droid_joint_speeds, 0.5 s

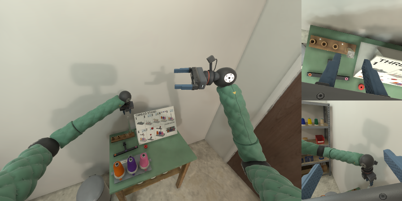R joints 37 35 -6 129 -77 65 -35, 620 -149 712, 18 98 -7, 94 -15 31, 110. L joints 55 35 -56 100 -135 99 66, 850 176 318, 30 10 -95, 29 -96 -1, 39. Torso joints 865. Camera 155 -4 885, 84 -3 -54, -4 -100 0

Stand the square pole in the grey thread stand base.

[0.00, 0.00, 0.00, 0.00, 0.00, 0.00, 0.00, 0.00, -0.09, -0.01, -0.04, -0.10, -0.07, -0.16, -0.03, 0.65, 0.000]
